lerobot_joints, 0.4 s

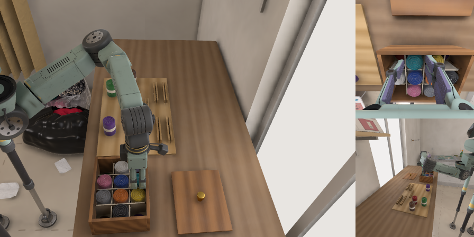R joints -38 109 80 114 69 91 -78, 624 -162 96, 0 0 -100, 0 -100 0, 50. Torso joints 581. Base. Camera 627 -675 887, 13 68 -72, 99 -10 8
{"j1.pos": -38.1, "j2.pos": 109.0, "j3.pos": 80.1, "j4.pos": 113.7, "j5.pos": 68.7, "j6.pos": 91.0, "j7.pos": -77.5, "grip.pos": 42, "t1.pos": 581.1, "forward.pos": 0.0, "left.pos": 0.0, "turn_left.pos": 0.0}

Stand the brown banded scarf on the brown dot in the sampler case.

{"j1.pos": -38.5, "j2.pos": 109.7, "j3.pos": 79.0, "j4.pos": 113.2, "j5.pos": 67.6, "j6.pos": 91.8, "j7.pos": -77.0, "grip.pos": 50, "t1.pos": 581.1, "forward.pos": 0.0, "left.pos": 0.0, "turn_left.pos": 0.0}
